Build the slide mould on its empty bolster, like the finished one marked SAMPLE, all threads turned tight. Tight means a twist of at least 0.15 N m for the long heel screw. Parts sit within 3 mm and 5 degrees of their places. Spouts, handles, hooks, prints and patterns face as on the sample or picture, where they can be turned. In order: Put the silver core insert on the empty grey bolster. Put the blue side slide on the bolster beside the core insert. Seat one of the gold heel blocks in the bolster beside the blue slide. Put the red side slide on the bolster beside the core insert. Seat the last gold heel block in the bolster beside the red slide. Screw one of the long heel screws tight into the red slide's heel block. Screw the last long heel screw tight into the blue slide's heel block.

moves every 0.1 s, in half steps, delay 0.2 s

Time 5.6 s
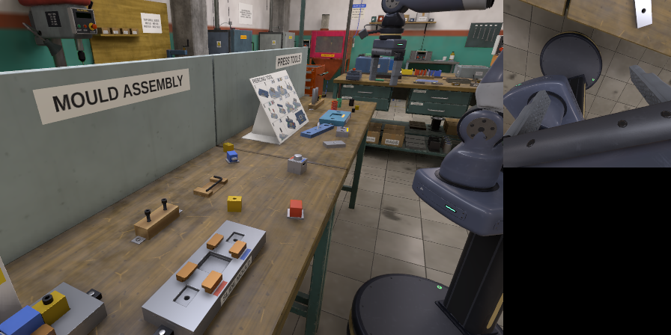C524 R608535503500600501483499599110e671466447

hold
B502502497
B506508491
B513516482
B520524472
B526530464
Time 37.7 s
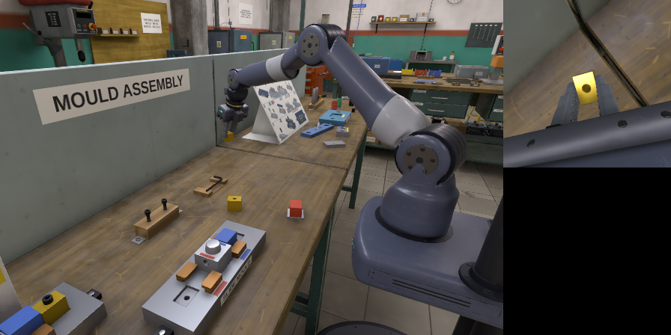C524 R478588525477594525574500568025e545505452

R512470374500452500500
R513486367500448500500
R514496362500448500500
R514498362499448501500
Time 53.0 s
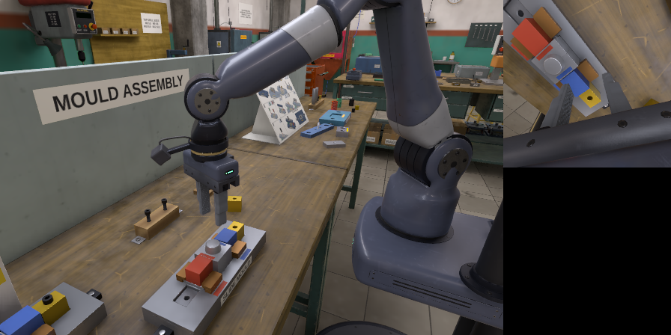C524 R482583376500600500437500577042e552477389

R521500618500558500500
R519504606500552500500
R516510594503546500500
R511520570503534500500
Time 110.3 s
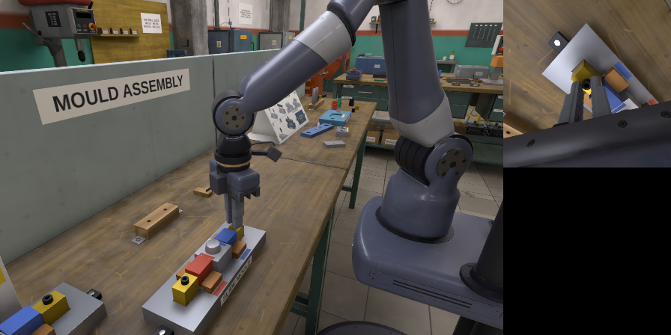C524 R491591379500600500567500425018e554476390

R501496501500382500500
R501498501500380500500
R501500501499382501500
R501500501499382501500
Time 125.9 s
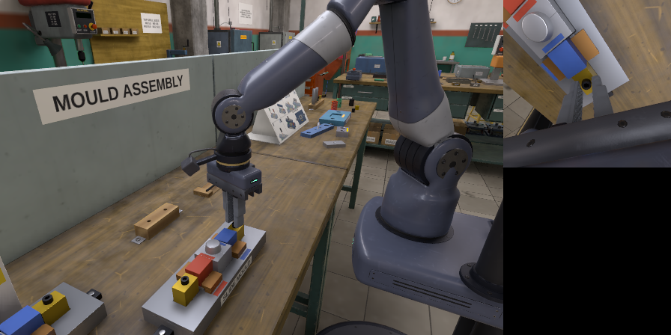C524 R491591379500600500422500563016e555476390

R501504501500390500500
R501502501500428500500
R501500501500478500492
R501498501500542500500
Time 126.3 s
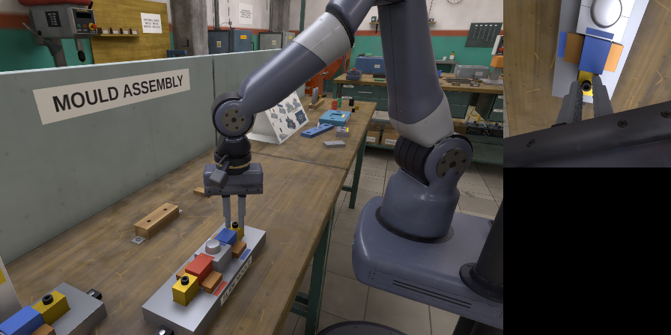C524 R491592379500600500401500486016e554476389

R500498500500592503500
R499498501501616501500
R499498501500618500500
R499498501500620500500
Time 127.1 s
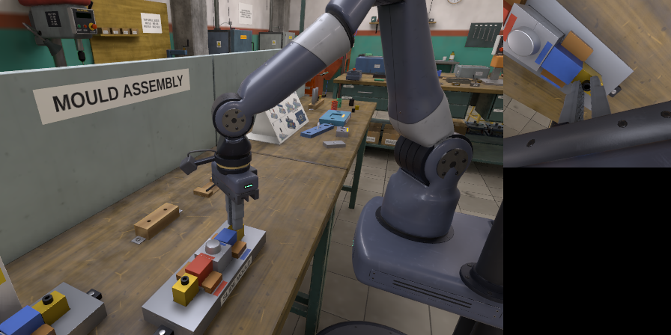C524 R492592379501600500459500591012e554476389

R499498501500618503500
R499498501501620501500
R499498501500618500500
R499498501500618500500
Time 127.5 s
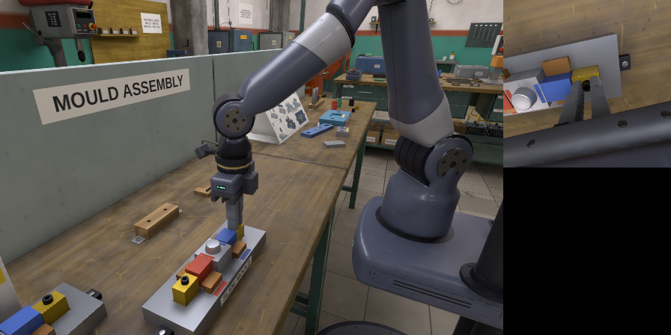C524 R492592379500600500545500589012e554476389

R499498501501618501500
R499498501501620501500
R499498501501618501500
R499498501501618501500
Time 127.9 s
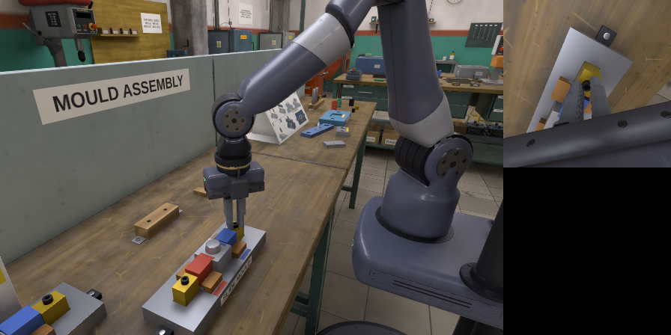C524 R492592379500600500598500522012e554476389

R499498501501620501500
R499498501500620503500
R499498501500612503500
R499498501499570501500
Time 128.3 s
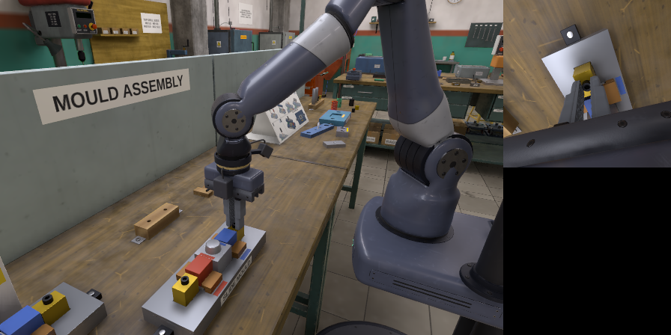C524 R492592379501600500579500438012e553476389

hold
R499498501500504500500
hold
hold
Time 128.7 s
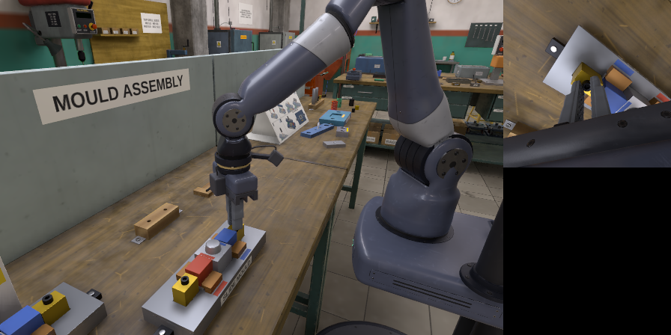C524 R492592379500600500546500411012e554476389

R499494501500450503510
R499490501500400503504
R501488501499380501500
R504492501500380500500
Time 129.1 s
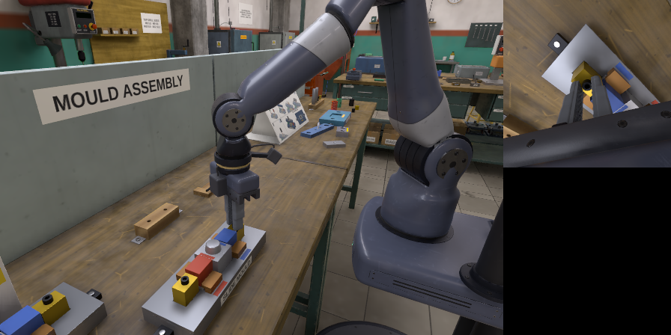C524 R491592379500600500566500425019e554476389

R503496503500382500500
R501498501500382500500
R501500501500382500500
R501500501500382500500
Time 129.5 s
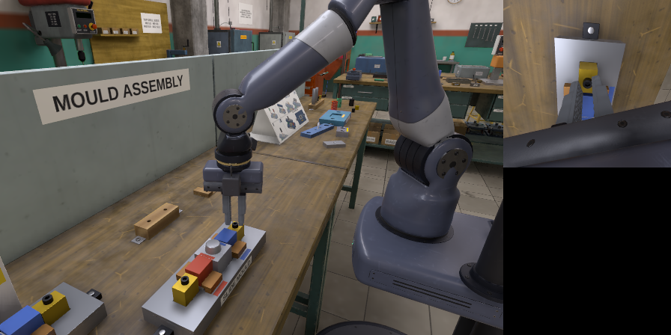C524 R491590379499600500600501504016e555476390

R501498501499382499500
R501498501499382499500
R501500501500382500500
R501500501500382500500
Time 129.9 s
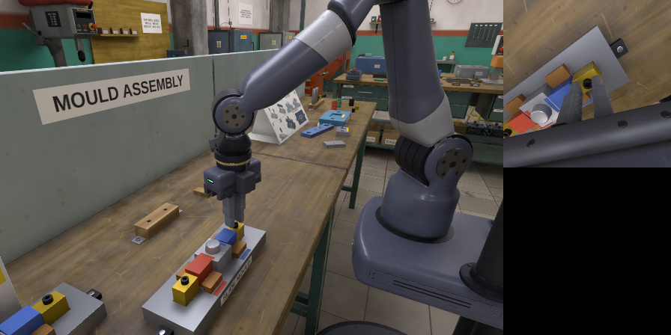C524 R491590379500600500561500580016e555476390

R503498500500382500500
R501498501499380501500
R501498501499382501500
R501500501500382500500
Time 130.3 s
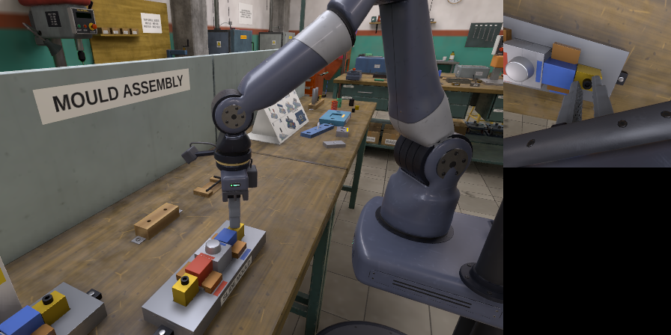C524 R491590379500600500478500597016e555476389

R501502501500382500500
R501506501500380500500
R501506501500382500500
R503506500500388500500
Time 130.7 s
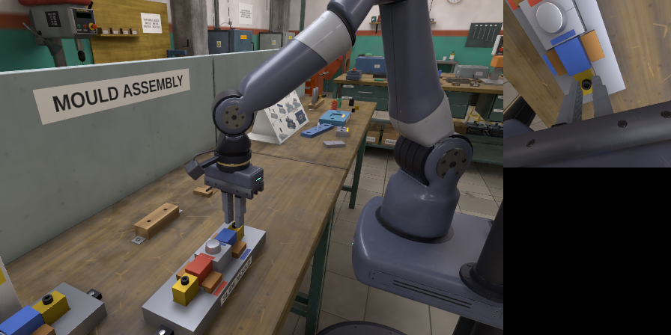C524 R491591379500600500411500545016e555476390

R501502501500426500500
R501500501500478500484
R501498501500542500500
R500498500500594503500
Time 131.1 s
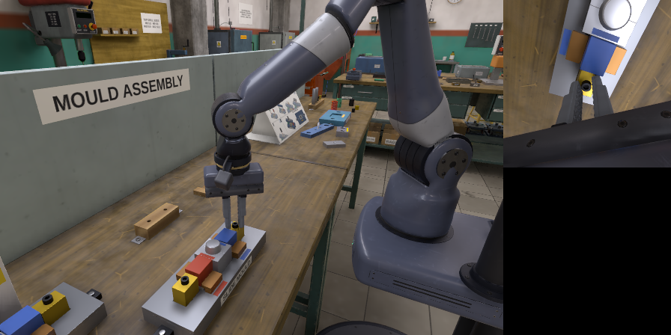C524 R491592379500600500402500482016e554476389

R500498500500616503500
R500498500500618500500
R499498501500618500500
R499498501500620500500
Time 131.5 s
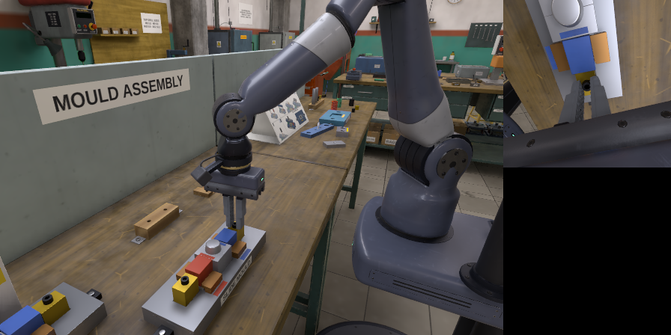C524 R492592379500600500411500546012e554476389

R499498501500620500500
R499498501501618501500
R499498501501620501500
R499498501501620501500
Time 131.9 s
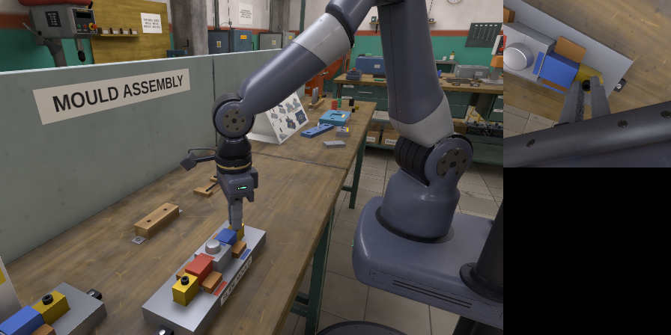C524 R492592379500600500480500598012e554476389

R499498501501620501500
R499498501501620501500
R499498501501620501500
R500498500499620501500
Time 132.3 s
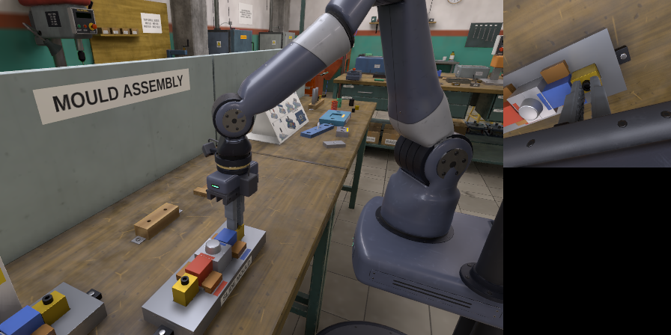C524 R492592379500600500563500578012e554476389

R501498499499622501500
R500498500500622500500
R500498500501622501500
R499498501501622501500
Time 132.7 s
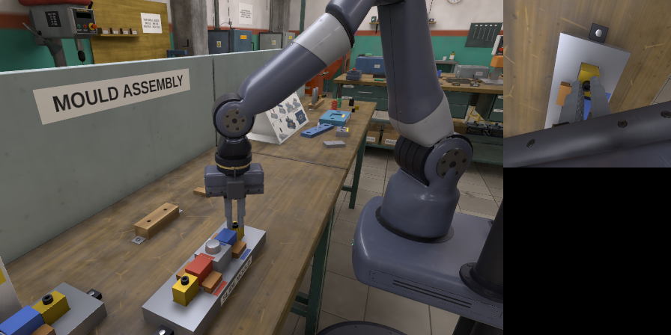C524 R492592379500600500600500501012e554476389

R499498501500620503500
R499498501499610501500
R500498503500572500500
R501498501500528500500
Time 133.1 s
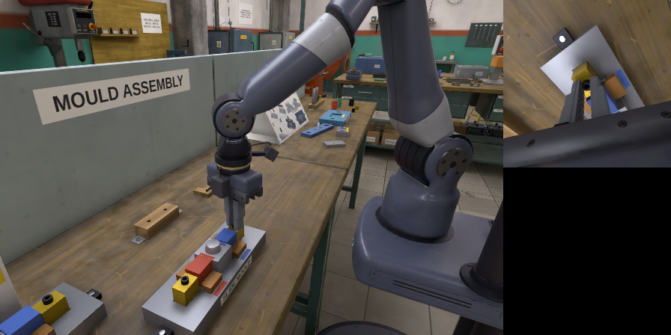C524 R491592379500600500564500424012e554476389

hold
hold
R501498501500502500510
R501498501500502500506
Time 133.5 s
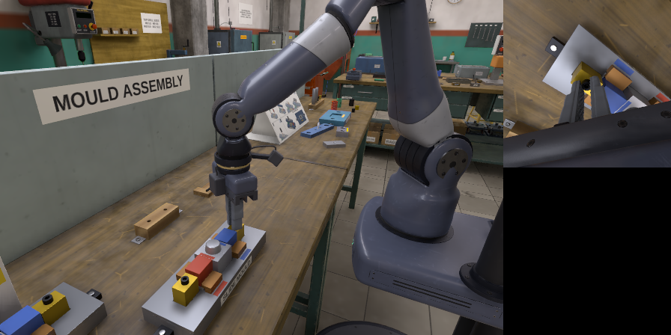C524 R491592379500600500547500412012e554476389

hold
hold
hold
hold
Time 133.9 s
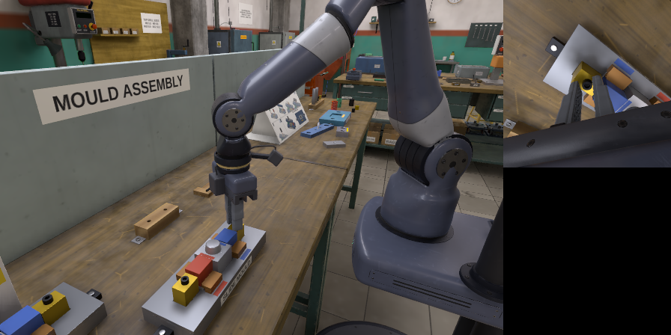C524 R491592379500600500546500411018e554476389

R503490503
R503478503500500500540
R501460501500500500540
R504442501500500500538
R509424503
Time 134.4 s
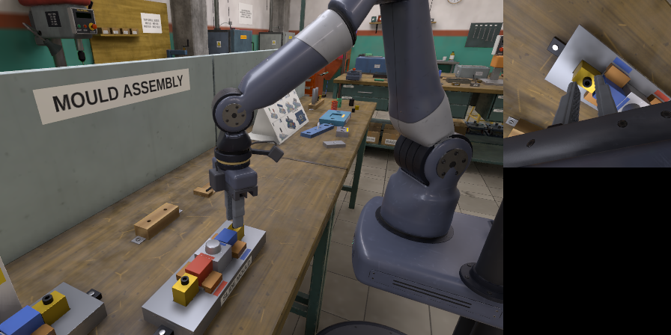C524 R491589379500600500546500411027e555475390

R516414504
R520422505
R523436505
R517458505
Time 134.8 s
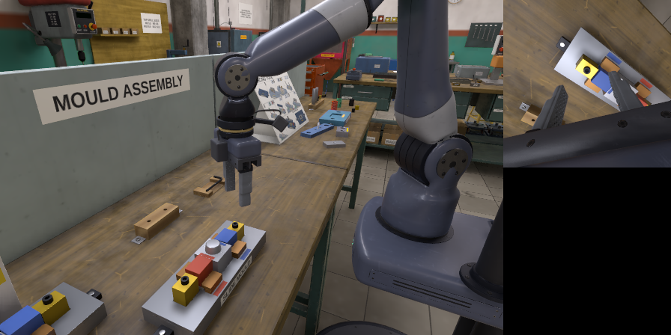C524 R493573380500600500546500411060e564471391

R511474502
R506488503
hold
hold
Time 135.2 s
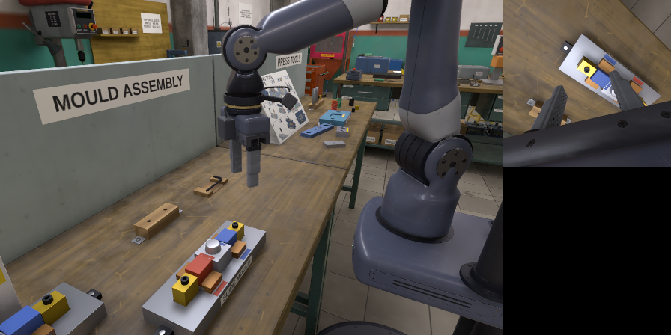C524 R496564380500600500546500411060e572469392

hold
hold
hold
hold
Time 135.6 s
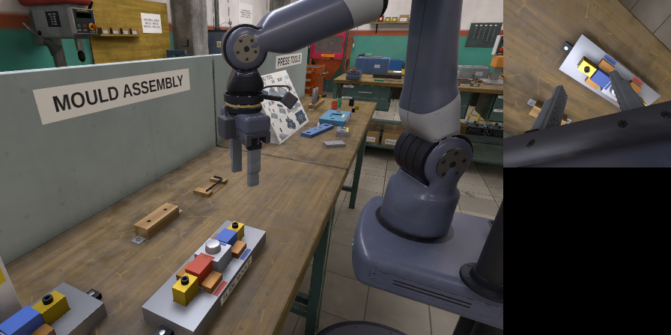C524 R496564380500600500546500411060e572469392

hold
hold
hold
hold
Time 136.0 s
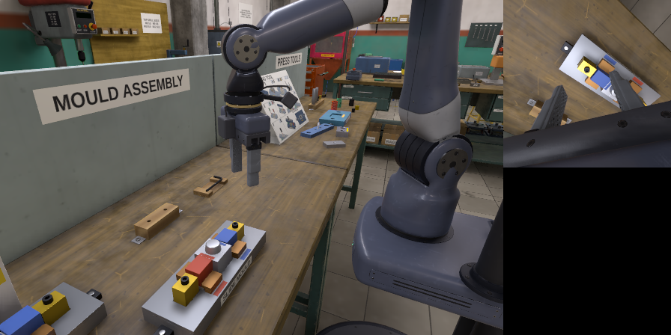C524 R496564380500600500546500411060e572469392

done
